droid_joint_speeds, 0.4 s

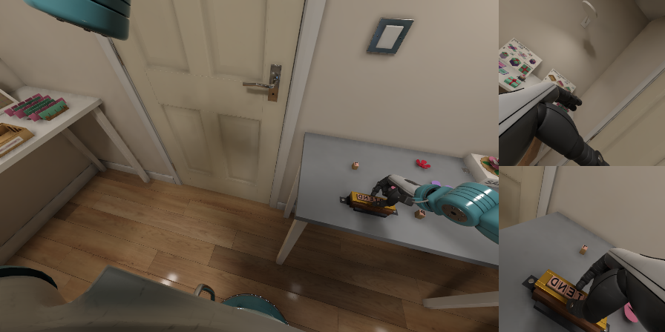R joints 59 62 -74 100 50 -39 53, 530 -291 48, 1 25 -97, 100 0 1, 10, tips 16 28 123, 16 63 124, 6 44 71. L joints -3 147 32 134 -115 105 28, 448 368 542, 93 35 -10, 35 -94 0, 96, tips 15 12 123, 21 -106 124, 4 -106 125. Torso joints 310. Base. Camera 139 21 561, 62 17 -77, 26 -96 0

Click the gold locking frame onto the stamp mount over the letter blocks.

[0.12, 0.06, -0.07, 0.10, 0.03, -0.05, 0.05, 0.66, -0.006, -0.086, 0.015, -0.009, 0.087, 0.017, 0.000, 0.000, 0.006, 0.02, -0.01, 0.00, 0.02, 0.00, 0.01, 0.00, 0.00, 0.000, 0.000, 0.000, 0.000, 0.000, 0.000, 0.000, 0.000, 0.000, 0.000, 0.000, 0.000, 0.000]
